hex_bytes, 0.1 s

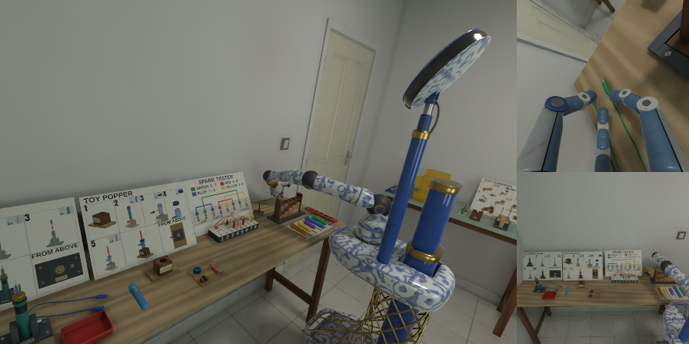R 235 648 1681, 44 68 58, -41 73 -55, 23, tips 0 -19 147, 17 10 146, -17 10 147. Base. Camera 711, 4 29 96, 99 -13 0

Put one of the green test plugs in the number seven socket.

7FA7F88568007F57F6D70800800800800800800800800800800800800
